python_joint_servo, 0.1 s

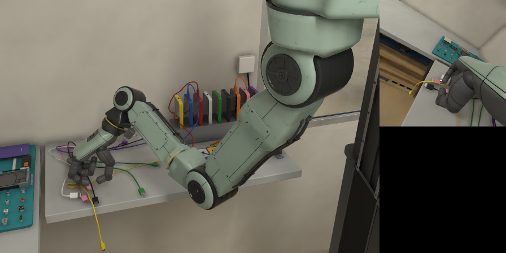R joints 50 26 87 35 -97 -48, 538 -350 888, -2 12 -99, 98 17 0, 6, tips 22 38 129, 24 75 131, 7 52 89, -14 49 80. Torso joints 645. Camera 285 672 1612, -2 -88 -47, -100 2 -1
arm.servo_j([0.880, 0.459, 1.523, 0.614, -1.696, -0.842])
arm.gripper.move(0.006)
arm.move_thumb(0.022, 0.038, 0.129)
arm.move_index(0.024, 0.075, 0.131)
arm.move_middle(0.007, 0.052, 0.089)
arm.move_ring(-0.014, 0.049, 0.080)
torso.move(0.645)

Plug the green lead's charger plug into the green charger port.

arm.servo_j([0.881, 0.456, 1.519, 0.613, -1.688, -0.844])
arm.move_thumb(0.022, 0.037, 0.128)
arm.move_index(0.023, 0.075, 0.131)
arm.move_ring(-0.014, 0.049, 0.079)
